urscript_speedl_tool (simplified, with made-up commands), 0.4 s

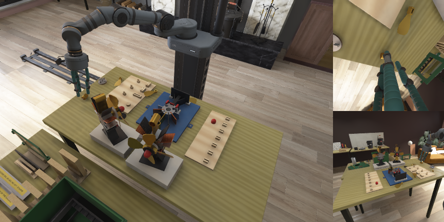R -441 694 791, -7 97 -23, 67 -13 -73, 44. Base. Camera 745, 1 73 69, 100 -1 0

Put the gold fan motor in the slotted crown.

speedl(in_tool([0.009, 0.001, 0.034, 0.01, 0.01, -0.07]), a=5)
rq_move(168)
set_base([0.000, 0.000, 0.000])
